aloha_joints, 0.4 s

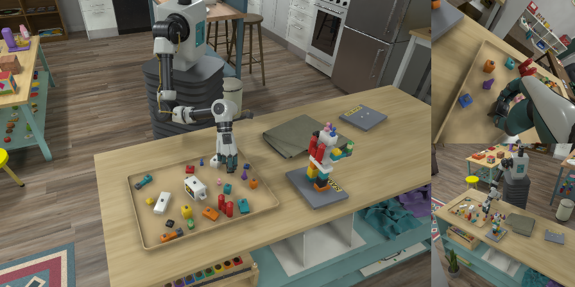R joints 10 27 104 -3 -90 56, 452 -445 41, 0 0 -100, 58 -82 0, 24, tips 15 26 124, 24 65 126, 6 66 125, -10 41 57, -21 40 52. Torso joints 327. Base. Camera 803 -1246 833, -36 70 -62, 89 46 -1
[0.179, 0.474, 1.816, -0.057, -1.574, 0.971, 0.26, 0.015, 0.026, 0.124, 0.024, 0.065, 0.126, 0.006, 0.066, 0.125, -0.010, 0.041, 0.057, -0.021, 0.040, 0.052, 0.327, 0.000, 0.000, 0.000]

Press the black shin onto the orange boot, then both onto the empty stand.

[0.299, 0.538, 1.796, -0.019, -1.690, 0.971, 0.10, 0.017, 0.048, 0.117, 0.022, 0.054, 0.121, 0.006, 0.054, 0.121, -0.011, 0.042, 0.056, -0.021, 0.041, 0.051, 0.327, 0.000, 0.000, 0.000]
